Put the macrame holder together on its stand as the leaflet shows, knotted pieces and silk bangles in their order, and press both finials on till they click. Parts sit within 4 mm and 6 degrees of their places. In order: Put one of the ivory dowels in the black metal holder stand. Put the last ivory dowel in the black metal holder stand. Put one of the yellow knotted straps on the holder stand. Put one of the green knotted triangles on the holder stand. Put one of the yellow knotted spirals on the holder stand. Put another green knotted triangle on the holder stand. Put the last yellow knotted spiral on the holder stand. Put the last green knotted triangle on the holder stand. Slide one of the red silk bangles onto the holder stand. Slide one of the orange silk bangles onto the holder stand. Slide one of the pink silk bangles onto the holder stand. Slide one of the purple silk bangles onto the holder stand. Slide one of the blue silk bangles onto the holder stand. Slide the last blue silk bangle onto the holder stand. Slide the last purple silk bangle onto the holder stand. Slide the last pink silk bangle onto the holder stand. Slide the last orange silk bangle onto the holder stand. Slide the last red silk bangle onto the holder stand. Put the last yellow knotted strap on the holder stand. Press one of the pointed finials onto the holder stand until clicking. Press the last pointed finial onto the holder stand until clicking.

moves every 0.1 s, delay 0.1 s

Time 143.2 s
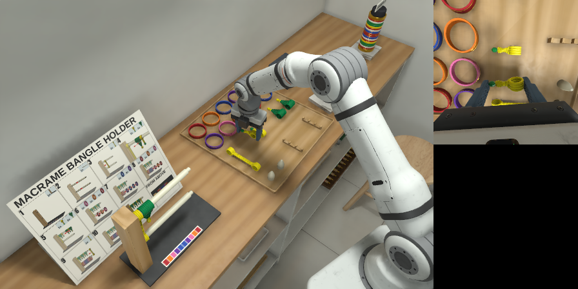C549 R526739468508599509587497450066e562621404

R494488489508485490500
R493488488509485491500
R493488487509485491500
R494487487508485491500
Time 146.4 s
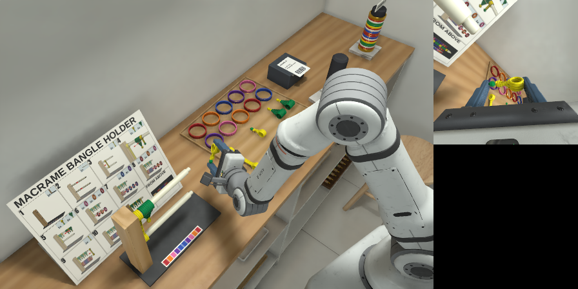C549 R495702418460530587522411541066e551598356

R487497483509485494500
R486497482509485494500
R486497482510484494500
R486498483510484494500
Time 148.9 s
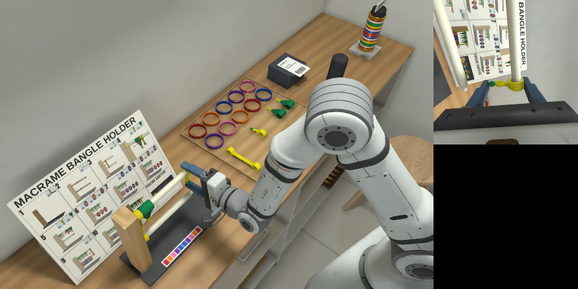C549 R476700397424516563489401513066e547601354

R481499475500501500500
R477500470
R474500467500501500500
R475499469
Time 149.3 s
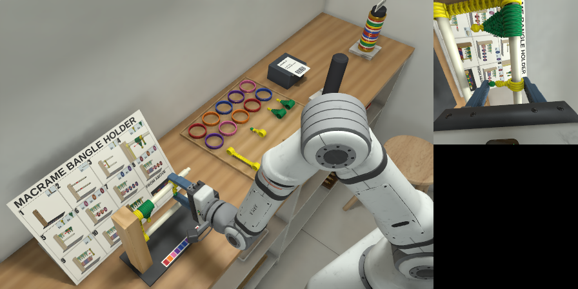C549 R469700388425516564490401513066e543602346

R478499472
R483499478500500500500
R488500485
R494500492
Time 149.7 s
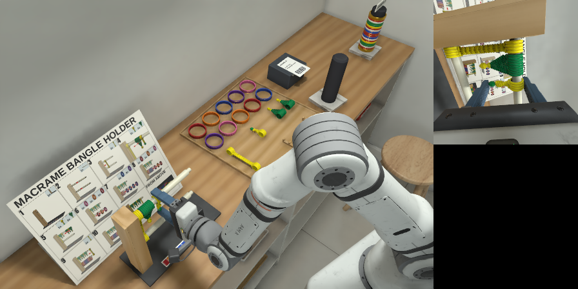C549 R459700376426516565490401513066e540604338

R497501497
R499501499
hold
hold
R500501499500500499524
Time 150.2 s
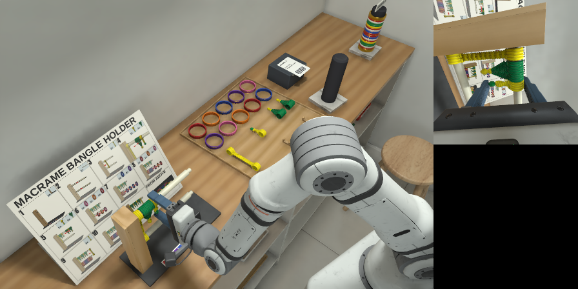C549 R458700375426516565490401513066e539605337

hold
hold
hold
hold
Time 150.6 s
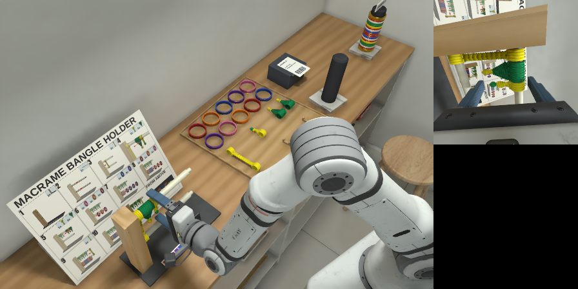C549 R458700374426517565489401513090e539605336

hold
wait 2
R507499495
R516499490500501501500
R527498487498505502500
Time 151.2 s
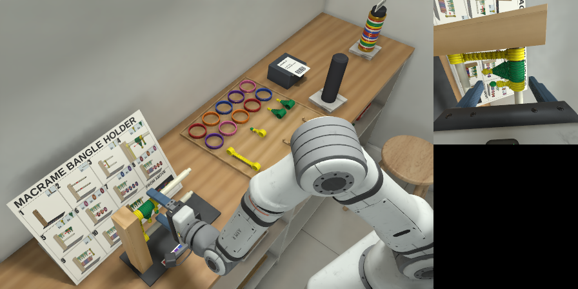C549 R459700374426517565489401513090e540605336

R533498490496509503500
R532498500493513504500
R528499511492515504500
R524501519491517505500
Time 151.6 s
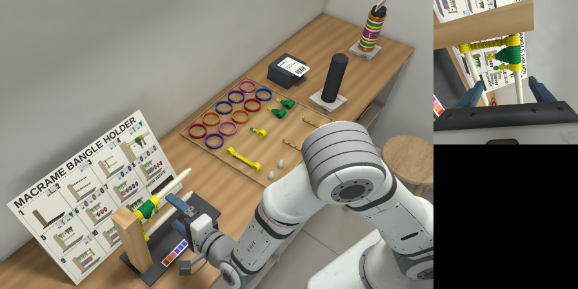C549 R471699370433518572495402519090e543602331

R524502522491517505500
R523502524491517505500
R523502525492517505500
R523503527492518505500
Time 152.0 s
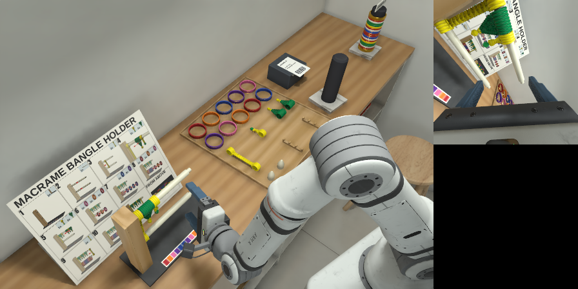C549 R481700379450523583508405532090e546600332

R522504528491517504500
R522505530491517505500
R522505531492517505503
R521505531492517505500
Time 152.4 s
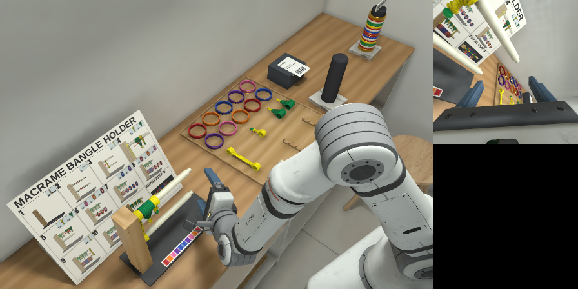C549 R491702391469532590524411539090e548598337

R520505532492517505500
R520506533492517505495
R520507533491517505500
R519507534491517506500
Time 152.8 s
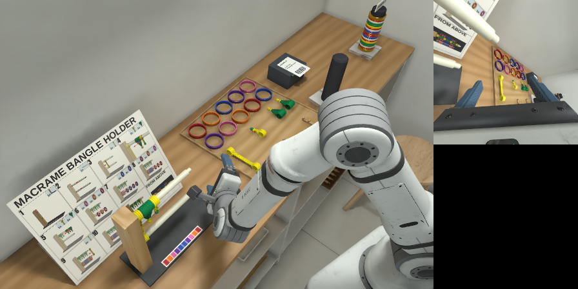C549 R499704402487539591538417541093e549598345

R519507534492517506505
R519507535492517506514
R519507535492517506500
R519508535493517506500
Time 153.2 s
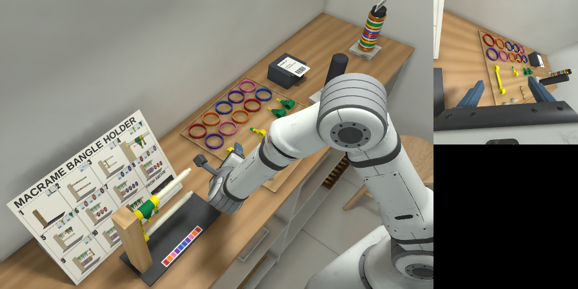C549 R508707419507552585557428539088e551598354

R518509535493516506494
R518509536492516507500
R519508536492516507500
R519509536493516507500
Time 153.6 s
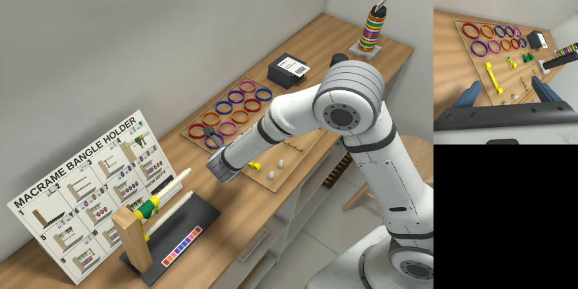C549 R516711434521562576572438531097e553600364

R518510536493517508500
R519510536493517508500
R520510536493516508500
R519510536494516508500
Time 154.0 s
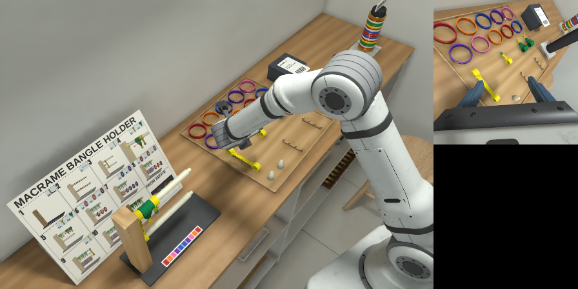C549 R524715449531572562584449517087e555603375

R519511536494516508500
R519511535493516509500
R519511535493516509500
R519511535494516509500
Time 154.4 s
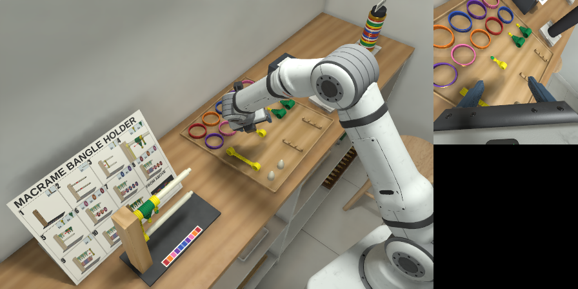C549 R532720464534582546592461501087e559608387

R519513535495515509500
R519513534495515510500
R519513533494516510500
R518512532494516510500
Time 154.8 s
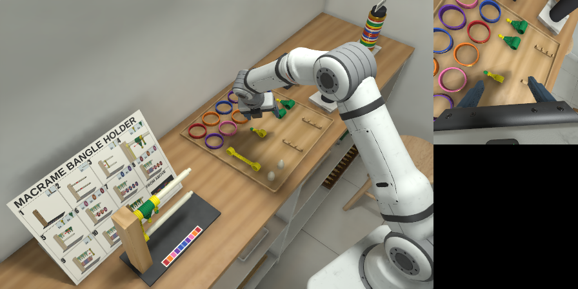C549 R540725478531590531595473482087e563615399

R517513532494515510500
R517513530495515511500
R517514529495515511500
R515514527494515511500
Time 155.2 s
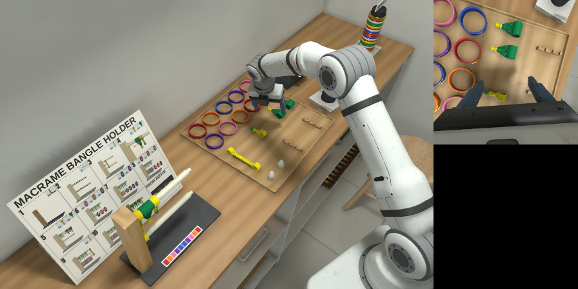C549 R547731492523596517591485462087e569625411

R514515525494515511500
R512515522494514511500
R511513519495513511500
R507511514496510509500
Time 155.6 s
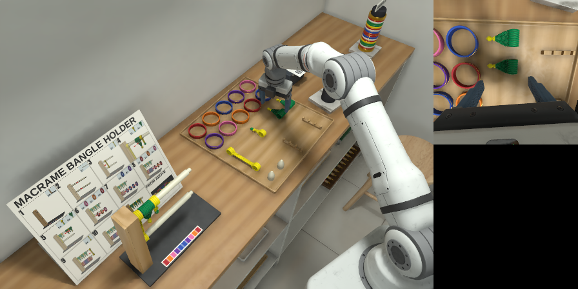C549 R553737502509599505583495444087e576636421

R504507509497507506500
R502503504
R501501501500501501500
hold
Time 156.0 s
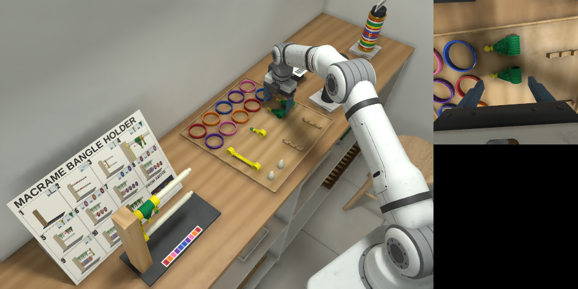C549 R556740507500600499576499436087e580643426

hold
R500507501500499500500
R500515502500497500500
R500521501
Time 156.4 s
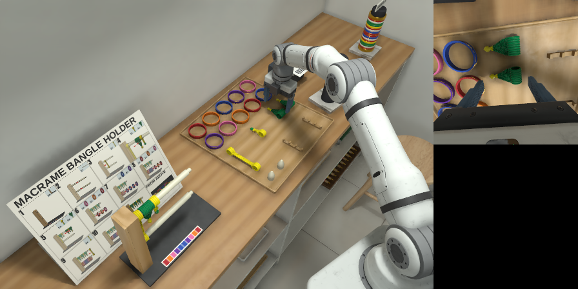C549 R556741507500600500576500435087e580644426

R500521501
R500515500
R500509500501499500500
hold
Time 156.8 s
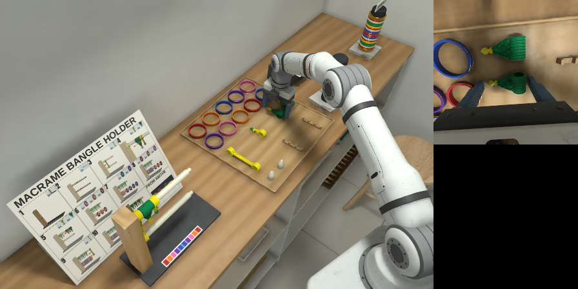C549 R556750507500600499578500437087e580649428

R500500499500500500500
hold
R500500500500500500460
R500500500500500500460
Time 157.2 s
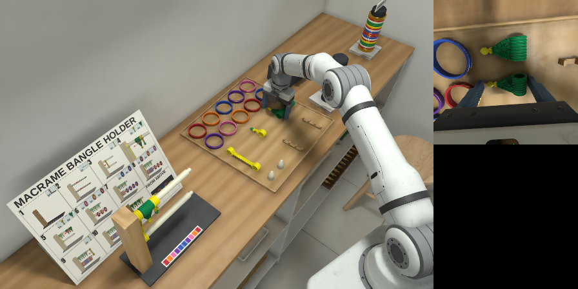C549 R556750507500600500578500438087e579649428

R500500500500500500460
R500500500500500500460
R500500500500500500490
R500500500500500500490
R500497500500500500490
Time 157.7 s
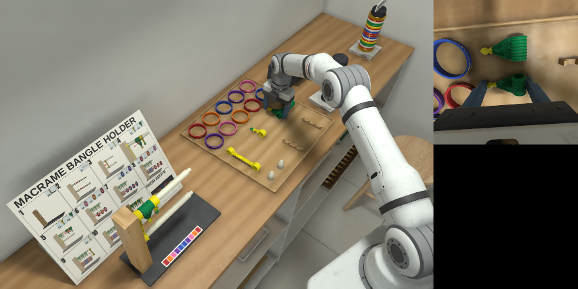C549 R555750507500600500578500438076e579649428

R500493500
R500488499
R500483499
R500482500
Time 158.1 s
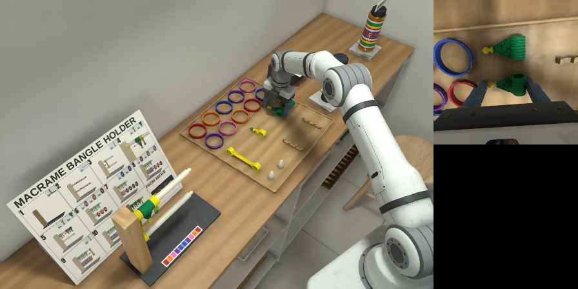C549 R555747507500600500578500438076e580648427

R500485500
R501490500
hold
R500499500
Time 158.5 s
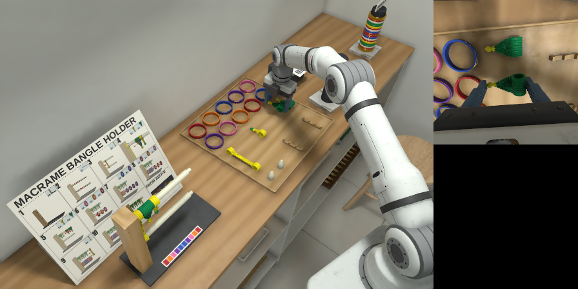C549 R556742507500600500578500438076e580644426

hold
hold
R499498498501498498500
R497495495503495495500
R494492490505491492500
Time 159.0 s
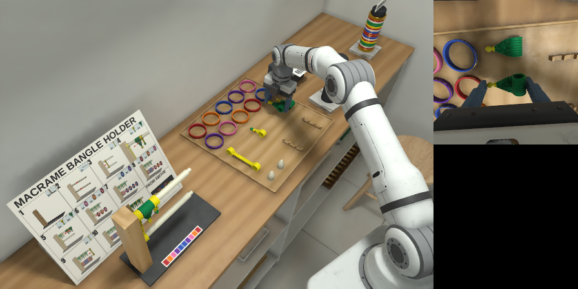C549 R555742507501600500579499439076e580644426

R492490486506488490500
R491489484507487489500
R489489483507486488500
R489489482507486488500
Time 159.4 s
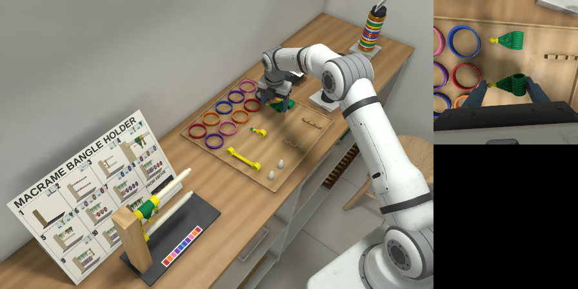C549 R552738502513599510587493451076e574635420

R488489481507486489500
R488489481507485489500
R487489480507485489500
R487489479507485489500
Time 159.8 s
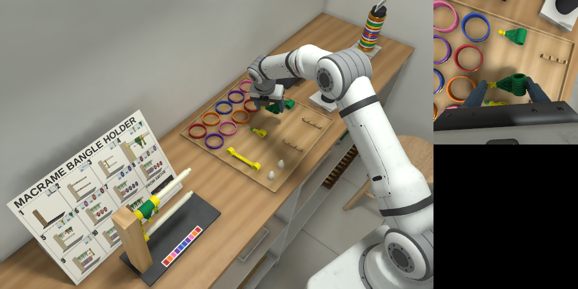C549 R547733494526594524593482469076e568626412

R487489479507485490500
R486489479507485490500
R486489478507485490500
R486489478507485490500
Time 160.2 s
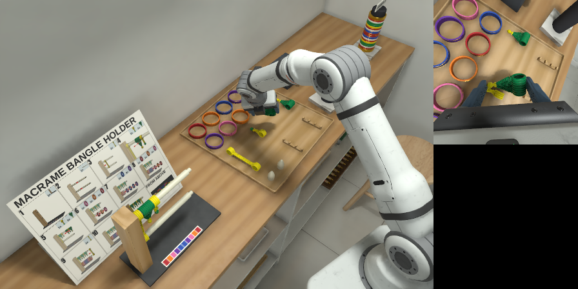C549 R542729486533586540595470488076e562619403

R486488478507485491500
R485489478507485491500
R485489477507484491500
R485489477507484491500
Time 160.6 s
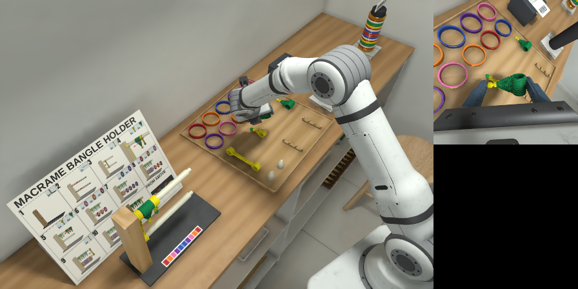C549 R535724476533576556590457505076e558613394

R486489477507484491500
R485490477507484491500
R485490476507484492500
R485489476507484492500
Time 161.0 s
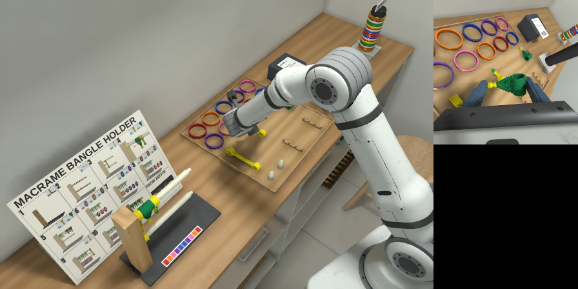C549 R529720467528566570581444520076e555609385

R485490476507484492500
R485490476508484492500
R485490476508484493500
R485490476508484493500
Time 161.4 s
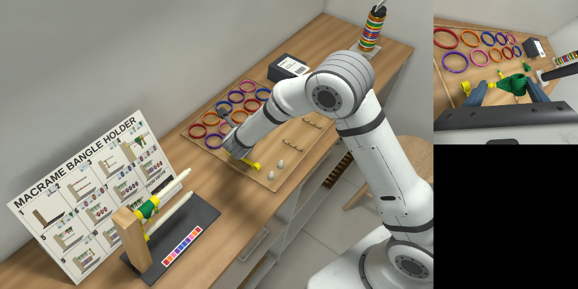C549 R522715457517555582567433531076e553605377

R484491476507483493500
R484492476507483494500
R484491475508483494500
R484491475508483494500
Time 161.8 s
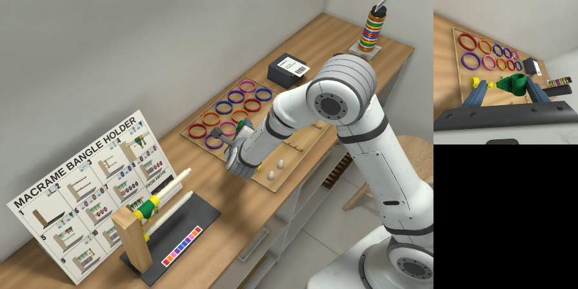C549 R516712448503546589553424537076e552603371

R483492475508483494500
R483492475508484494500
R483492474508483494500
R483493474508483495500
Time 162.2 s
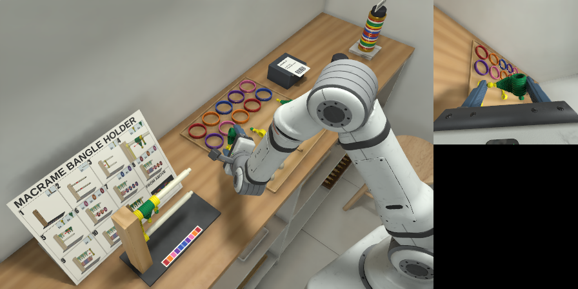C549 R509708436482534592535415539076e551602365

R483493475508483495500
R481494475509483495500
R481494474509483495500
R481495474509483495500
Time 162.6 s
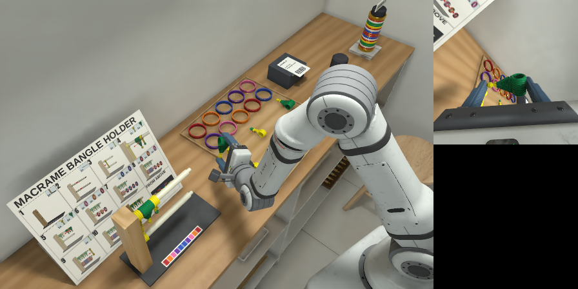C549 R501705425462526589518408535076e549601362

R481494474508483495500
R480495474508483495500
R480495475509483495500
R480496476509483495500
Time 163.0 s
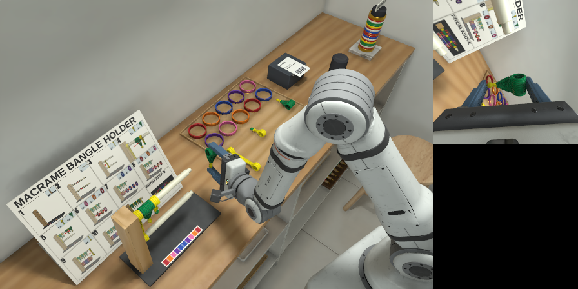C549 R494703415445520581505404527076e548601359

R481497477508484496500
R485498482507487497500
R489499489505491498500
R494499495
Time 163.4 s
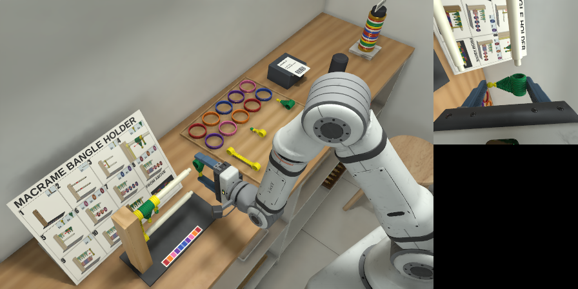C549 R485702405427514567493401513076e547602358

hold
hold
hold
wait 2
R498500499500499499500
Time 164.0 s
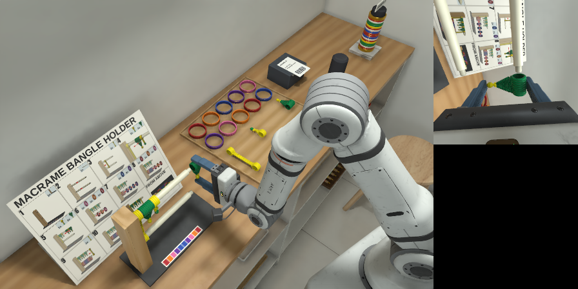C549 R483701404425514565492401511076e546602359

R496499497500498499500
R494499494
R492499491
R492500491
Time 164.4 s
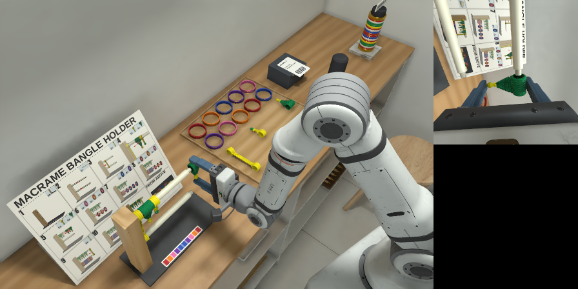C549 R482701402424514564491401511076e547602358

R494500492
R496500495
hold
hold
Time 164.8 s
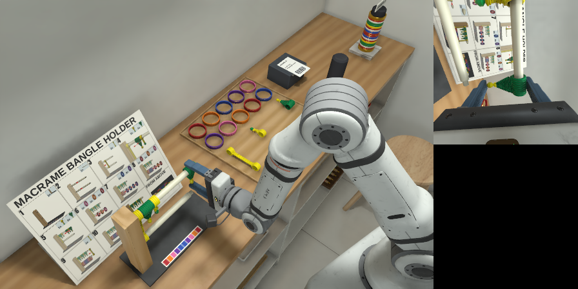C549 R479701399424514564491401511076e545602355

hold
R496499495
R490499488
R482499478
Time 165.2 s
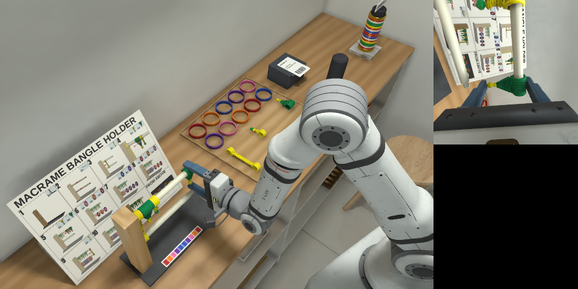C549 R478701398424514564491401511076e545602355

R477500471
R474500467
R474500468
R479499475499501500500
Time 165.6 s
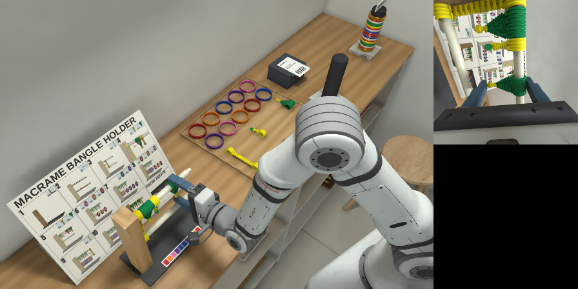C549 R468701386424514564491401511076e542604346

R486499482
R492500490500500500500
R497501496
hold
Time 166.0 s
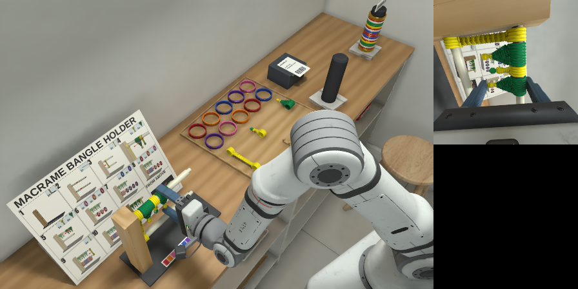C549 R462701379425514564491401512075e539605340

R500501500
hold
hold
R500501500500500499519
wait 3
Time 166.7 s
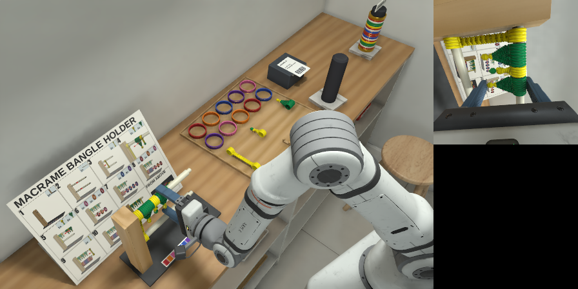C549 R463701379425515564491401512076e539605340

hold
R500499500
hold
hold
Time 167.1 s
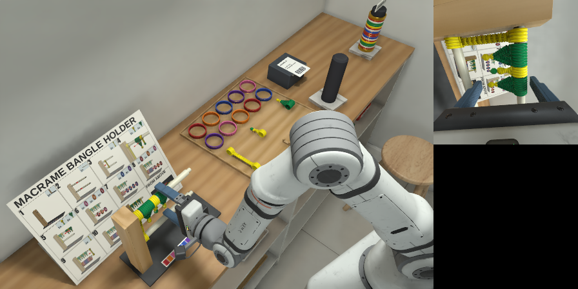C549 R462701379425515564490401512095e539605340

R508499494
R516499489500501501500
R526497487498504501500
R532497490496509502500
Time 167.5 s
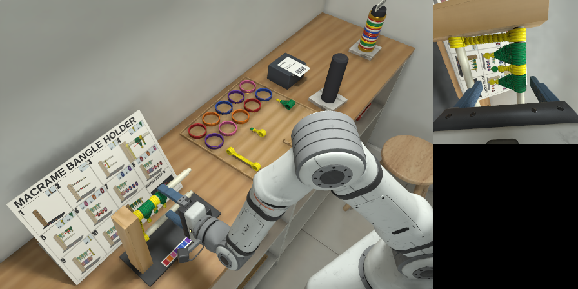C549 R466701377425515565491401512095e540604338

R530497500494513503500
R525497510493516503500
R521498517492518503500
R521499519491518503500
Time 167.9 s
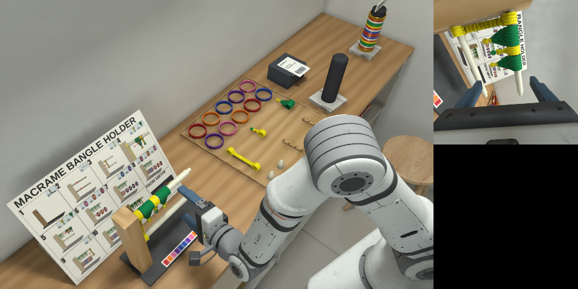C549 R477700376436518575497402520095e544601334

R520499521492518504500
R520500524492518504500
R520501525492518503500
R520501526491518503500
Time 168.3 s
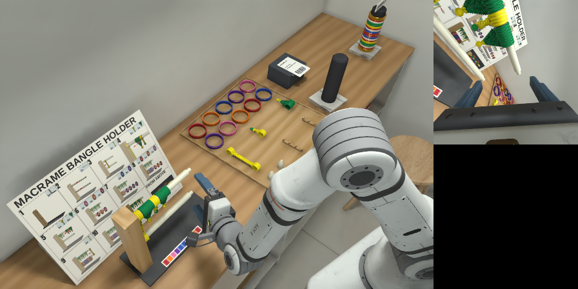C549 R486700385456524586509406531095e547599335

R519502527491518504500
R518503528492518504484
R518504528492517504500
R518504528492517505500
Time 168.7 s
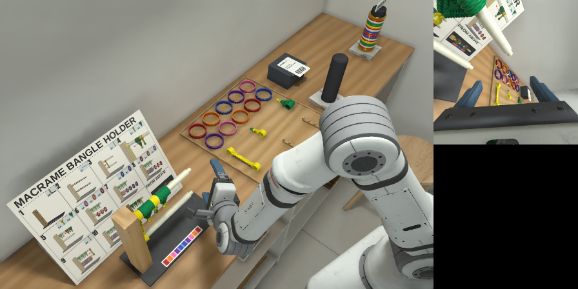C549 R494701396478534591524411539095e549597340

R518504529492517505500
R516506529492517505500
R516506529492517505500
R516507529492517505500
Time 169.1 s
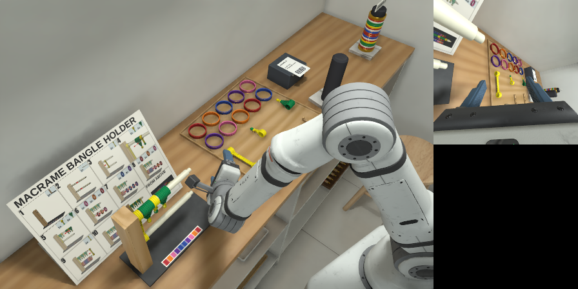C549 R502703408497544590540418541079e550597347

R516507529492517506500
R515508529492517506500
R515509529492517506500
R515509529492517507500
